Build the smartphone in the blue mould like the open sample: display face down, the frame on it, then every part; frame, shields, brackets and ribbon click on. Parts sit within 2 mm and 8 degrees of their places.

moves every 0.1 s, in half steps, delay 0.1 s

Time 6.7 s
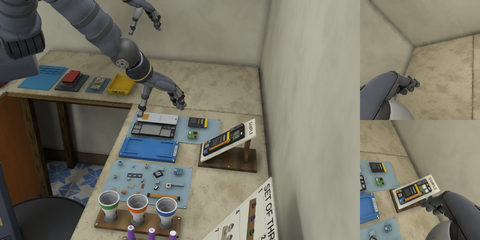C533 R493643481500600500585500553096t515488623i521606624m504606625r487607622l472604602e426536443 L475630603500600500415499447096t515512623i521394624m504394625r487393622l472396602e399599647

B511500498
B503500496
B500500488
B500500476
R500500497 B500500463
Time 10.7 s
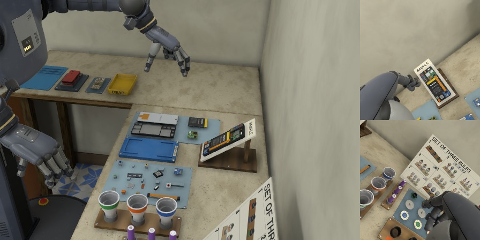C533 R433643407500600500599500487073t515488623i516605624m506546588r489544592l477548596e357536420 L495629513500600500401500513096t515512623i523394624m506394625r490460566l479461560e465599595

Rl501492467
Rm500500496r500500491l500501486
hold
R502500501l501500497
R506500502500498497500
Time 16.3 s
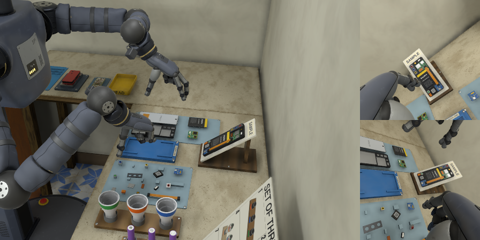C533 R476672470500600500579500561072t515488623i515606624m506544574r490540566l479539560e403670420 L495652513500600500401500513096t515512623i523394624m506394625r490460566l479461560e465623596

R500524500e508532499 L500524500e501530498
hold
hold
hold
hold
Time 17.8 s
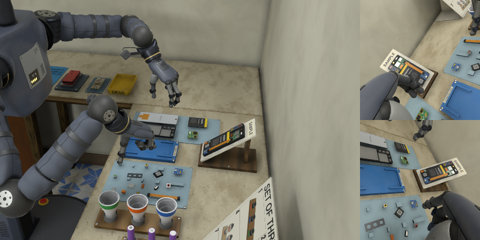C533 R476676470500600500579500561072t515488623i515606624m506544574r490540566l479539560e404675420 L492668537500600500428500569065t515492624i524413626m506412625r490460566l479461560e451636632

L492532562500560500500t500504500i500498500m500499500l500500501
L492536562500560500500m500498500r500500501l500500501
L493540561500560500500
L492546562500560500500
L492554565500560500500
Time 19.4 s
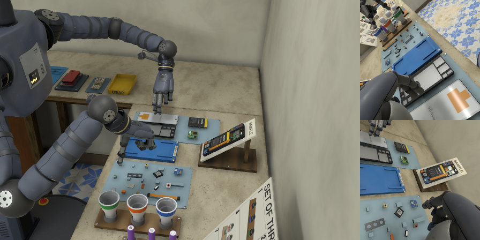C533 R476676470500600500579500561071t515489623i515604624m506544574r490540566l479539560e404675420 L487696570500600500513500599066t515493624i524413626m506413625r490460566l479461559e435646646

Rt500508501i500492501 L493530492
Rt500506500i500494500 L495542493502502501500
Rt500501500 L497540495
Rt500506501i500493501m500500499r500500499l500500499 L500530497
Rt500503500i500498500m500499500l500500499 L500518500
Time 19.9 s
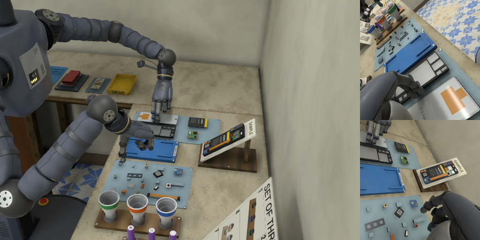C533 R476676470500600500579500561054t515499625i516593625m506544574r490540566l479539560e404675420 L486705568500600501514499599066t515493624i524413626m506413625r490460566l479461559e436649645

Rt500505501i500495501 L499508502
Rt500508500i500491500m500500497r500501498l500500498
Rt500499500i500502500m500501500r500500501l500500501 L500500500
Rm500500501r500500501 Lt500495500i500503500m500504500
Rm500500502 Li500504500m500505500
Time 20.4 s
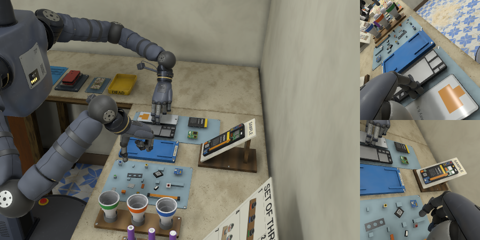C533 R476676470500600500579500561049t515503625i515591626m506544574r490540566l478539559e404675420 L486706568500600501514499599065t515493624i524413626m506414625r490460566l479461559e435650644

Lt500495500i500504500m500505500
Lt500495500i500504500m500499500
Lt500496500i500504500
Lt500501500i500505500m500498500
hold
Li500505500
Li500505500
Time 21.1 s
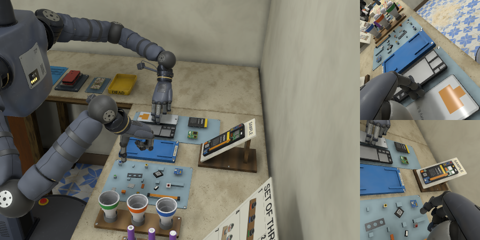C533 R476676470500600500579500561052t515501625i516593626m506544574r490540566l478539560e404675420 L486706568500600501514499599057t515489624i524421626m506415625r490460566l479461559e435650644

Li500505500
Li500506500
Lt500498500i500501500m500501500
Lt500492499i499503499m500503499r500499499l500500499
Lt501487499i499505499m500506499r500500497l501500497
Lt501485499i499507499m500506499
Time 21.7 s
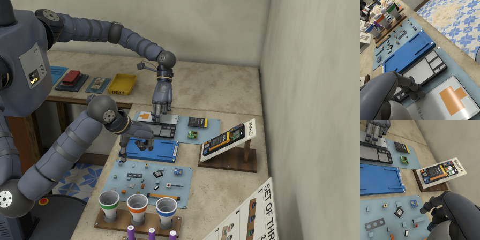C533 R476676470500600500579500561052t515501625i516593626m506544574r490540566l478539560e404675420 L486706568500600501514500599055t514489624i524421625m506418625r490460565l479461558e435650645

Lr500500497l501499497
Lr500500497l501500498
Lr500500497l500500498
Lr500500497l500500498
Rt500502500i500497499
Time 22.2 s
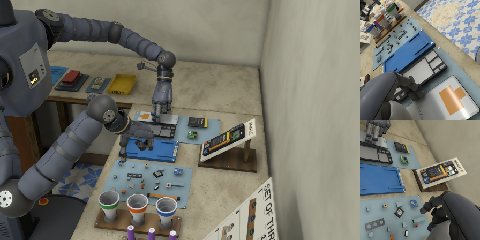C533 R476676470500600500579500561052t515501625i516592626m506544574r490540566l478539560e404675420 L486706568500600501513499599054t514489624i524421625m506418625r490460560l479460554e435650645

Rt500505496i499490488 L500498500r500499497l500499498
Rt500509489i500488484 L500490500e504488501
Rt500511483i501490484 L501472496
Rt500508487i501497492 L498456486497500500500r500499499l500499498
Rt500504492i500498497 L495448458t501490498i500507499m500507499
Rt500502499l501500499 L491450427498500503500t500493499i500507500m500507500r499499499l500499499
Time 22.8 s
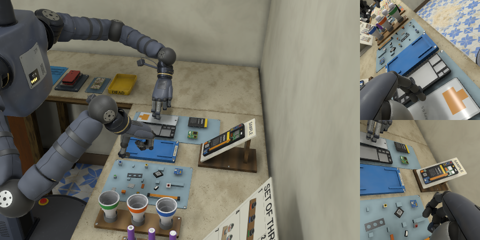C533 R476676470500600500579500561031t516515609i516578608m506544574r490540566l478539560e404674420 L486699566500600500513500599036t516476623i523429625m506422624r490459557l478459552e437647644

Rt500500499l501500500 L492468423t499501501i501502501m500503501r500501509l501502508
Rt500502500i500498500 L495490455t499502502i501501501m500502502r500501509
Rt500504499i500496499m500500498r500500498l500500498 Lt499501502i500503501m500503501
Rt500501499i500501500m500500499r500500499l500500499 Lt500497500i500505500m500505500
Ri500502500m500500501r500500501l500500501 Lt500495500i500506500m500505500l500500501
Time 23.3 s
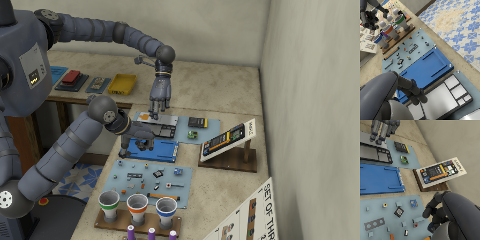C533 R476676470500600500579500561026t516518607i516574607m506544573r490540565l479539559e404674420 L484694554498600499514501599027t515473625i524435626m506429625r490460566l479461559e442647639

Rm500500501r500500501l500500501 Lt500495500i500506500m500505500
Rr500500501 Lt500496500i500505500m500505500
Lt500496500i500506500m500505500
Lt500496500i500506500m500505500
Lt500496500i500506500m500505500
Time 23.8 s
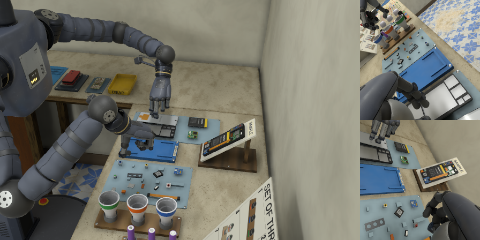C533 R476676470500600500579500561028t516517607i516577607m506544574r490540566l479539559e404674420 L484694554498600499514501599012t515467624i524444626m506437625r490460566l479461560e442647639

Lt500495500m500505500
Lt500495500i500503499m500505500
L500498500t500507500i500487500m500495500
L500496500t500517500i501479500m500485500
L500490500t500525500i501477500m500477500
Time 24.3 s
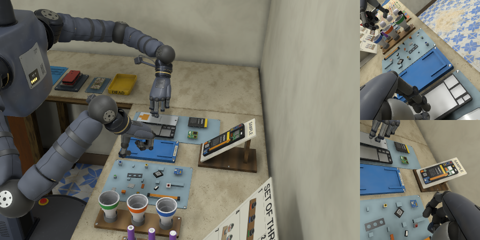C533 R476676470500600500579500561028t516517607i516577607m506544574r490540566l479539559e404674420 L484693554498600499513501599010t515465625i524443626m506439625r490460566l479461560e442647639

L500486503t500525500i499475500m500477500
L500484513
L502486527500502500500
L505494539501502498500
L506506548501504498500m500499500
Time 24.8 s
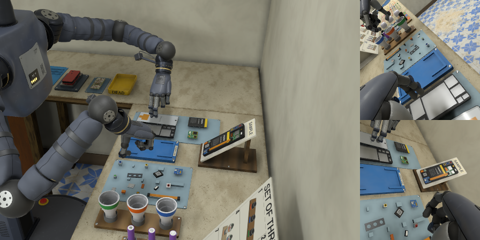C533 R476676470500600500579500561028t516517607i516577607m506544574r490540566l479539559e404674420 L485690558499600499514501599065t515493625i523414626m506413625r490460566l479461560e440645642

L504522547501504498500
L504542534501504498500
L502550520
L501540508
L500522503
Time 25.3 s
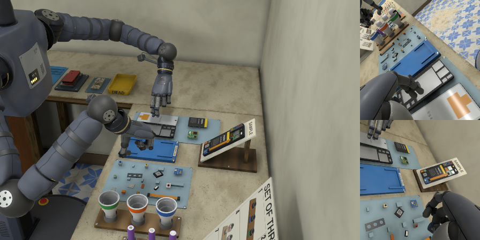C533 R476676470500600500579500561028t516517607i516577607m506544574r490540566l479539559e404675420 L486699567500600500517500599066t515494625i523413626m506413625r490460566l479461560e436648644

L500508500501502498500
hold
L498500499500500500500
hold
L500504500
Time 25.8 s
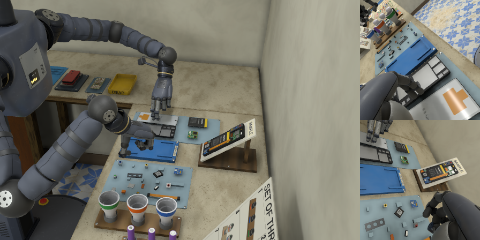C533 R476676470500600500579500561028t516517607i516577607m506544574r490540566l479539559e404674420 L486701567500600500518500598066t515494625i523413626m506413625r490460566l479461560e436649644

L500510500
L500518497
L498524499
L500522500
L500512500
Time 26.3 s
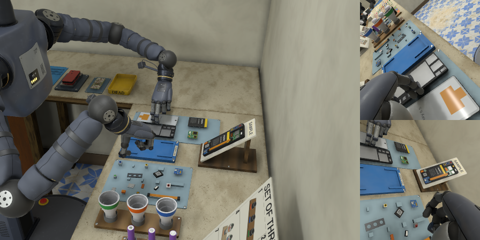C533 R476676470500600500579500561028t516517607i516577607m506544574r490540566l479539559e404674420 L486705567500600500518500598066t515494625i523413626m506413625r490460566l479461560e436651643

L500506500
hold
hold
Lt500501500i500501500m500503500
Li500503500m500505500
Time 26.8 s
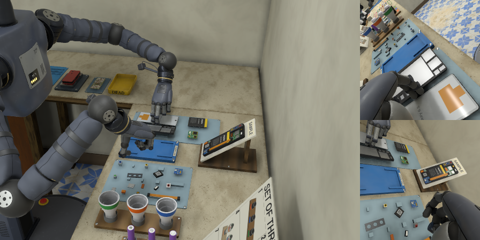C533 R476676470500600500579500561028t516517607i516577607m506544574r490540566l479539559e404674420 L486706567500600500518500598066t515494625i523413626m506414625r490460566l479461560e436651643

Lm500505500
Lt500501500i500503500m500499500
Li500503500m500499500
Li500504500
Lt500496500i500501500m500503500
Lt500492500i500501499m500505499r500500498l500500498
Lr500500497
